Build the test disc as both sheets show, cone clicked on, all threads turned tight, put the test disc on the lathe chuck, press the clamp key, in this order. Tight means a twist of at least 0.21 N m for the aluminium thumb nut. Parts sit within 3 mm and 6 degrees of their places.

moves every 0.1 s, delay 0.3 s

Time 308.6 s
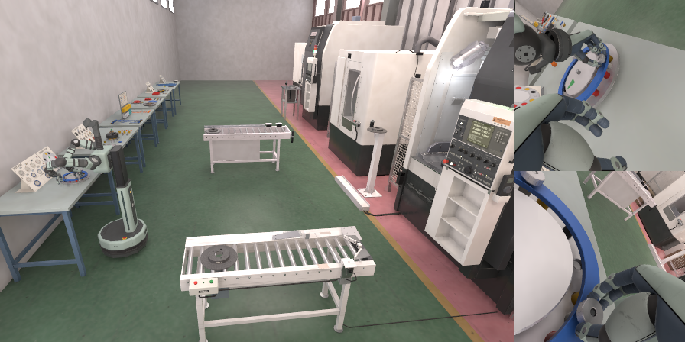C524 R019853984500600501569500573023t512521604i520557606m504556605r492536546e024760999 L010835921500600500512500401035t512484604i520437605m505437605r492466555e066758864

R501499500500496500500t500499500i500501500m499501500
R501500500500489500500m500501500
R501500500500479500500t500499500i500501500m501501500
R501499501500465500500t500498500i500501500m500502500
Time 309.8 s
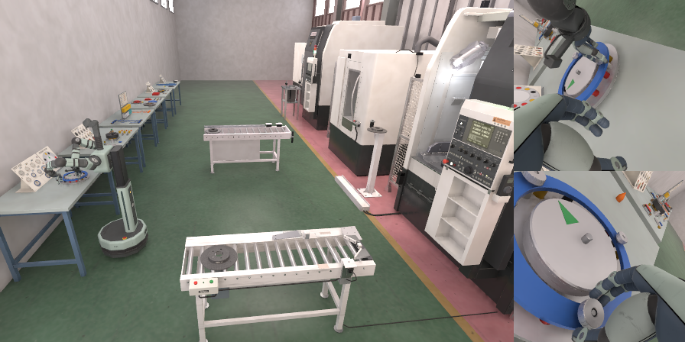C524 R019853984500600500461500592035t512516604i520563605m505564605r492535550e032752994 L010835921500600500512500401035t512484604i520437605m505437605r492466555e066758864

R500500501499447500500
R500500501499454500500e484497536
R501500501500461500500e483499543
R501500501500465500500
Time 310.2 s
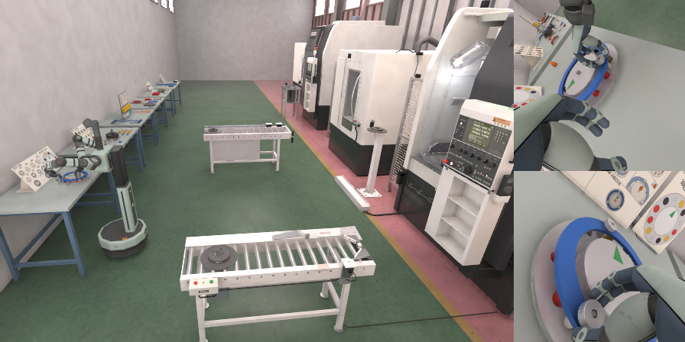C524 R019853984500600501406500533034t513516604i520563605m505563605r492534555e034746997 L010835920500600500512500401035t512484604i520437605m505437605r492466555e066758864

R501499500500467500500
R501499501500469500500
R501499502500470500500
R501500501500470500500
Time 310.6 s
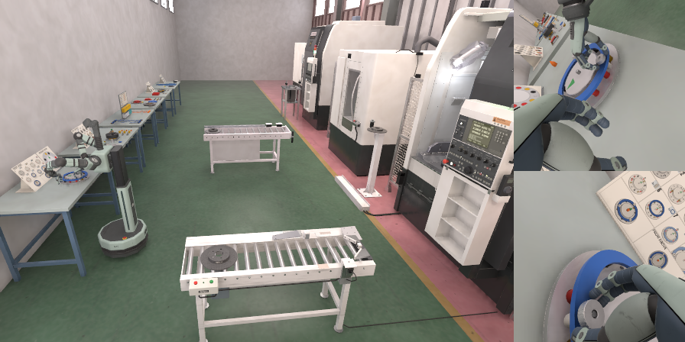C524 R019853984500600500404500471034t513516604i520563605m505563605r492534555e027745999 L010835921500600500512500401035t512484604i520437605m505437605r492466555e066758864

R501500500500467500500
R501499500499464500500
R501499500499462500500
R500499501500455500500
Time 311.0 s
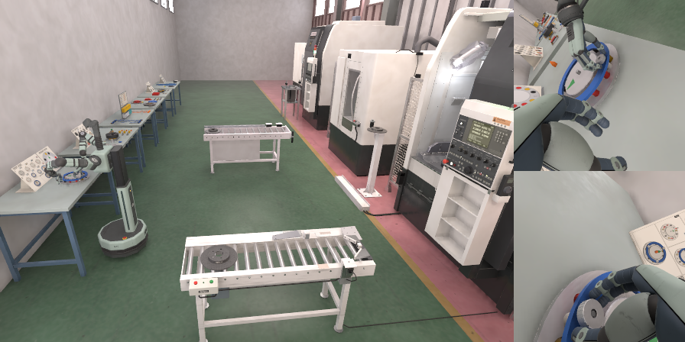C524 R019853984500600501426500433034t513516604i520563605m505563605r492534555e023754999 L010835921500600500512500401035t512484604i520437605m505437605r492466555e066758864

R500499500500448500500
R501499500500445500500
R502500500500444500500
R502499500500444500500e485494460
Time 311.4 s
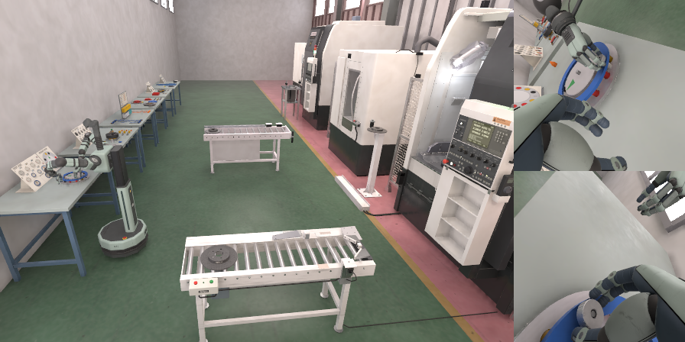C524 R019852984500600500486500401034t513516604i520563605m505563605r492534555e027761999 L010835921500600500512500401035t512484604i520437605m505437605r492466555e066758864

R502499500500446499500
R502499500500455499500
R502499501500466500500
R502499501500481500500
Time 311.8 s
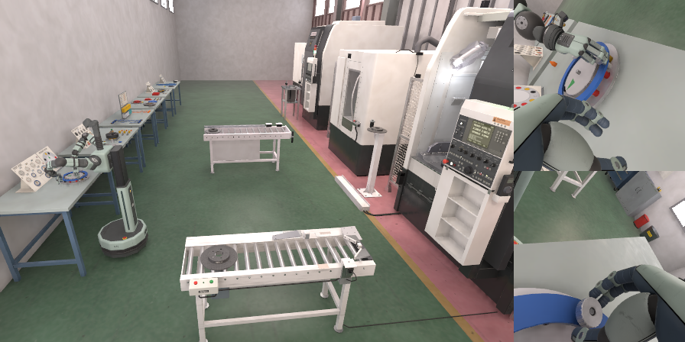C524 R019853984499600500556500417034t513516604i520563605m505563605r492534555e023759999 L010835921500600500512500401035t512484604i520437605m505437605r492466555e066758864

hold
hold
hold
R500500502t500502500i500499500m500498500
